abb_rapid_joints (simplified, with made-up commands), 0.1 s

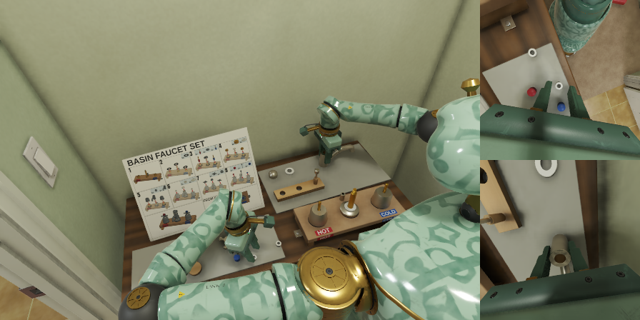R joints 97 2 -97 50 -118 99 -74, 606 -26 900, 0 0 -100, 100 3 0, 34. L joints 100 88 -103 133 -113 94 -110, 312 329 902, -14 -20 -97, -82 57 0, 32. Torso joints 281. Base. Camera -97 381 1675, 71 -9 -70, -23 -97 -10
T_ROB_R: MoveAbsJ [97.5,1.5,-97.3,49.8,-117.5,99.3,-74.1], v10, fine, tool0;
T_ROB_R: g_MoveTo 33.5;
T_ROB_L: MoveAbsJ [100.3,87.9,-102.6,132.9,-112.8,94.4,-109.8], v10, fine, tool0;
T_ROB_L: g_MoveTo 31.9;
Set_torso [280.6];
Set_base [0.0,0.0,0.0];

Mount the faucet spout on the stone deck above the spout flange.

T_ROB_R: MoveAbsJ [97.7,1.4,-97.4,49.7,-117.4,99.6,-74.3], v10, fine, tool0;
T_ROB_R: g_MoveTo 21.7;
